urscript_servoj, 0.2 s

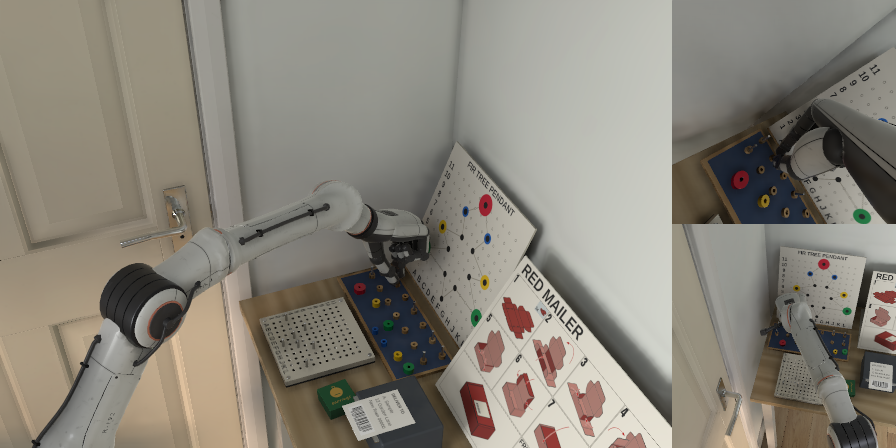R joints 5 33 69 -26 42 -2, 847 -100 44, 6 -17 -98, 99 -13 9, 0, tips 21 53 177, 23 74 179, 9 62 97, -14 57 86, -30 57 78. Torso joints 278. Base. Camera -246 -789 1169, 63 48 -61, 60 -80 -2
servoj([0.0927, 0.5842, 1.1994, -0.4603, 0.7410, -0.0417])
rq_move(255)
set_thumb([0.021, 0.053, 0.177])
set_index([0.023, 0.074, 0.179])
set_middle([0.009, 0.062, 0.097])
set_ring([-0.014, 0.057, 0.086])
set_little([-0.030, 0.057, 0.078])
set_torso([0.278])
set_base([0.000, 0.000, 0.0000])

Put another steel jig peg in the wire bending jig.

servoj([0.0923, 0.5780, 1.1804, -0.4599, 0.7705, -0.0602])
set_thumb([0.021, 0.062, 0.175])
set_index([0.024, 0.067, 0.177])
set_middle([0.009, 0.062, 0.094])
set_ring([-0.014, 0.058, 0.084])
set_little([-0.030, 0.058, 0.076])
